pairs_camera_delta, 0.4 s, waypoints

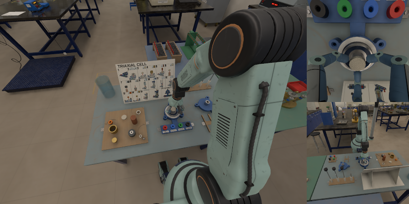R 140 54 735, -1 57 82, -94 -29 19, 45, tips 0 -31 132, 26 15 132, -26 14 132. Base. Camera 683, 0 -57 -82

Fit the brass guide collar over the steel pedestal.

position x=+0 y=-9 z=-13 rotation rx=+0.0 ry=-0.4 rz=+0.3 grip=+1 thumb thumb_x=+0 thumb_y=+0 thumb_z=+1 index index_x=+1 index_y=+0 index_z=+1 middle middle_x=+0 middle_y=+0 middle_z=+1 | base forward=+0 left=+0 turn_left=+0.0
